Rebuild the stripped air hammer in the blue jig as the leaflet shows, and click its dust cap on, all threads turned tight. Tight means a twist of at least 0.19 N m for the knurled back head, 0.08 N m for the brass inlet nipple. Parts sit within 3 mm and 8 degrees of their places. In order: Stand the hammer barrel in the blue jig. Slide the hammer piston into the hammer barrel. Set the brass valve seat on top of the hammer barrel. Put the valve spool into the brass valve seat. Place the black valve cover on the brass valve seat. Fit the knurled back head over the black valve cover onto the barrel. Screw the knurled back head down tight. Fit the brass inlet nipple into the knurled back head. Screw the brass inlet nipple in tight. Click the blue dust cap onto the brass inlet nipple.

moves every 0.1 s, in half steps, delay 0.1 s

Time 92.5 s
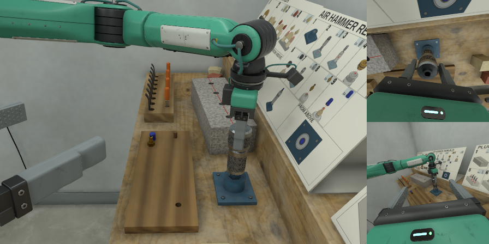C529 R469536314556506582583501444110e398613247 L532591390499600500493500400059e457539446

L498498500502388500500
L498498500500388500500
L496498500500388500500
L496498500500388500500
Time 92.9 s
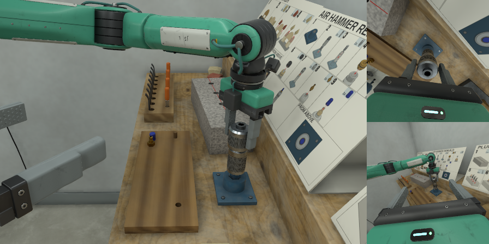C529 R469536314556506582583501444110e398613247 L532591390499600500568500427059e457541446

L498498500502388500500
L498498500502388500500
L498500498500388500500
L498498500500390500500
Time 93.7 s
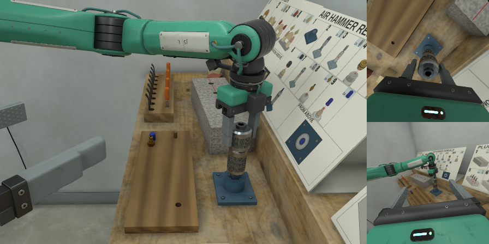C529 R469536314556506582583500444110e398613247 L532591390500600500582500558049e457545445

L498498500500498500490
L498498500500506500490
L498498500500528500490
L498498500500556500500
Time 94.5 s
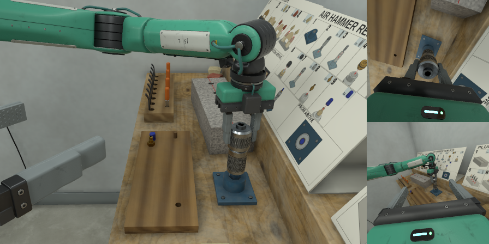C529 R469536314556506582583500444110e398613247 L532591390499600500600501507049e457543445

L498498500498612500500
L498498500498612500500
L498498500498612498500
L498498500500612498500
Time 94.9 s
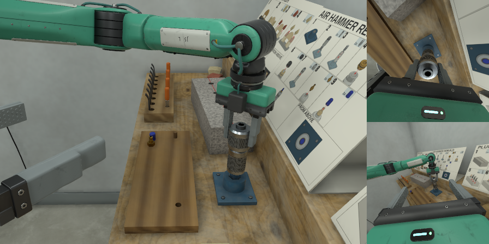C529 R469536314556506582583500444110e398613247 L532591390499600500565501424049e457540446

L498498500500612500500
L498498500500612500500
L498498500498612500500
L498498500498614500500
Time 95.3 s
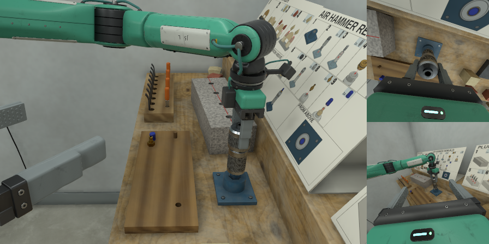C529 R469536314556506582583500444110e398613247 L532591390500600500489500401049e457538446

L498498498498614500500
L498498498498612500500
L498498498498612500500
L498498500498612500500
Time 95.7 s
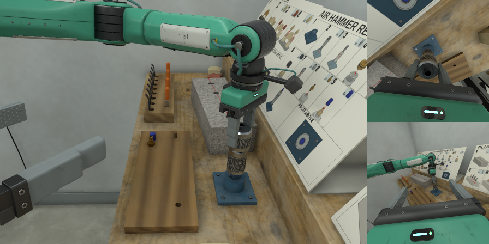C529 R469536314556506582583500444110e398613247 L532591390500600500419500441049e457537446

L498498500498612500500
L498498500498612500500
L498496498500612500500
L498496498500612500500
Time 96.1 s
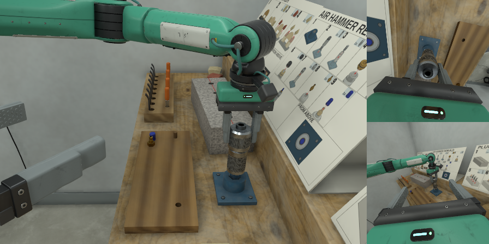C529 R469536314556506582583500444110e398613247 L532591390500600500402500520049e457535447

L498496500500612500500
L498496500498612500500
L498496500500612500500
L498496498500612500500
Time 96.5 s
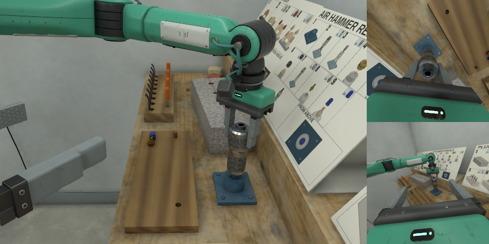C529 R469536314556506582583500444110e398613247 L532591390500600500448500585049e457534447

L498496500500612500500
L498496500500610500500
L498496500500592500500
L498496500500568500500
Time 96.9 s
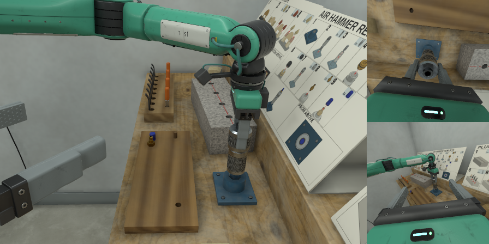C529 R469536314556506582583500444110e398613247 L532591390500600500517500599049e457533447

L498496500500538500500
L498496500500514500500
hold
hold
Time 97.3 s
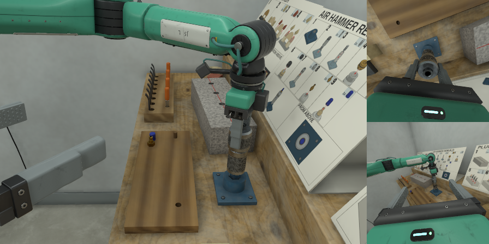C529 R469536314556506582583501444110e398613247 L532591390500600500548500588049e457533447

hold
hold
L498494500
hold
hold
L498494500500500500510
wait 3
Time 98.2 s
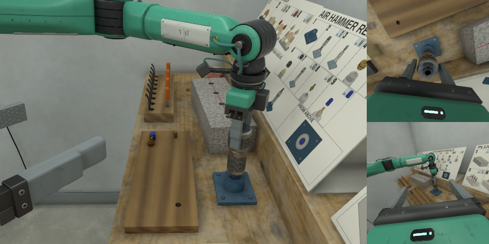C529 R469536314556506582583500444110e398613247 L532590390500600500548500588059e458533447

L496500500500486500500
L496500500500460500500
L498498500500430500500
L498498500500406500500
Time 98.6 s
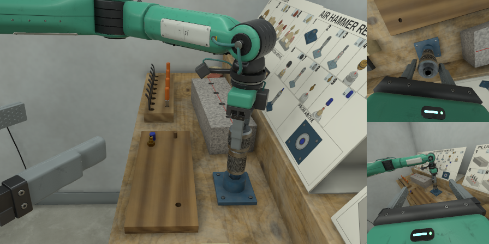C529 R469536314556506582583501444110e398613247 L532591390500600500529500596059e457533447

L498498500500392500500
L498498502500388500500
L498498502500388500500
L496500500500388500500
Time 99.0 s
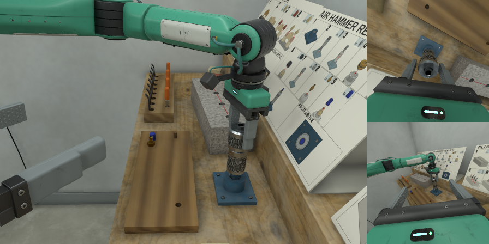C529 R469536314556506582583500444110e398613247 L532591390500600500453500588059e457534447

L496498500500388500500
L498498500500388500500
L498498500500388500500
L496500498500388500500
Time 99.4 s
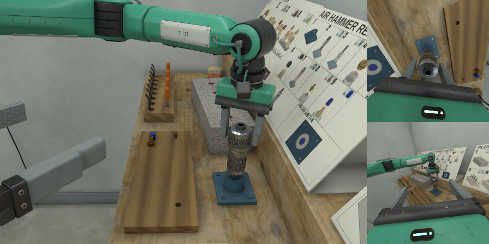C529 R469536314556506582583500444110e398613247 L532591390500600500403500525059e457535447

L498498500500388500500
L498498500502388500500
L498498500502388500500
L496498500500388500500
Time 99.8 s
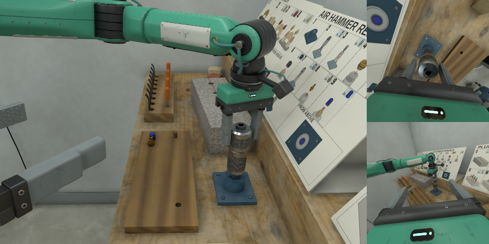C529 R469536314556506582583500444110e398613247 L532591390499600500416500446059e457536446

L498498500500388500500e500514494
L498498500500388500500
L498498500500388500500
L496498500500388500500
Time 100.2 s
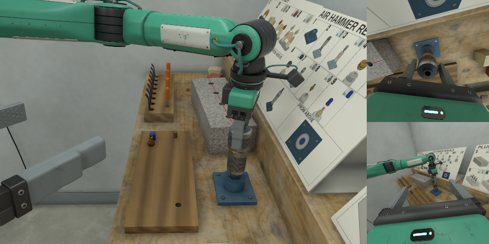C529 R469536314556506582583501444110e398613247 L532591390499600500472500404059e457538446

L496498500502388500500
L498498500502388500500
L498498500500388500500
L498498500500388500500
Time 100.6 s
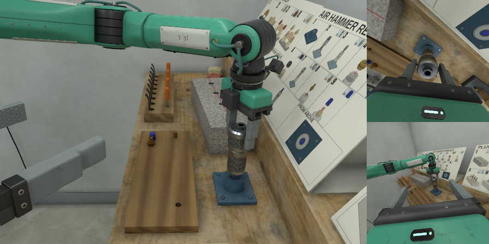C529 R469536314556506582583500444110e398613247 L532591390500600500560500420059e457540446

L498498500500388500500
L498498500502388500500
L496498500502388500500
L496498500500388500500
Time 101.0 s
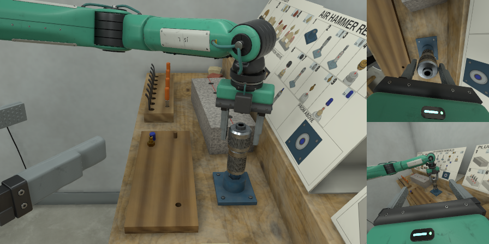C529 R469536314556506582583500444110e398613247 L532591390500600500600500490059e457542445

L498500500500398500500
L498498500500418500500e499518490
L496498500500446500460
L498498500500476500460
